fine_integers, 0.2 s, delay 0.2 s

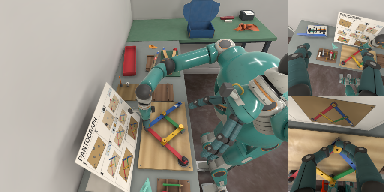R 527 65 55, 0 0 -100, 6 -100 0, 10, tips 0 -14 145, 12 7 144, -12 19 147. L 379 376 435, 68 -2 -74, 3 -100 6, 126, tips 0 75 145, 12 -74 147, -12 -74 147. Base. Camera 504 652 809, 3 -73 -68, -100 2 -6
52719,6467,5478,31383,952,-14,1010,0,-1438,14452,1152,669,14382,-1151,1895,14729,37880,37607,43451,28872,813,11262,12610,0,7515,14544,1152,-7409,14653,-1151,-7409,14653,0,0,0

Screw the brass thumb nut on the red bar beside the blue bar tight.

52543,6436,5447,31364,-1619,-13,0,0,856,13251,1151,199,14208,-1151,-813,13531,37840,37596,43452,28869,812,11267,12610,0,7516,14544,1152,-7410,14652,-1151,-7410,14652,-4,-2,2
